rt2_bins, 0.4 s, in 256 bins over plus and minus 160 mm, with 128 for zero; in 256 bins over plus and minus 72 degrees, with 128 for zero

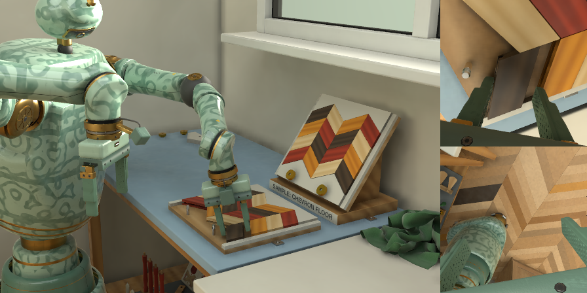R 417 -382 215, 0 0 -100, 0 -100 0, 110. L 578 -68 39, 20 6 -98, 94 28 20, 48. Base. Camera 925 -1315 628, -28 92 -29, 96 29 0

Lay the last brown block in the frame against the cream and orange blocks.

0 128 128 128 128 128 128 0 139 139 130 129 124 128 144 128 128 128
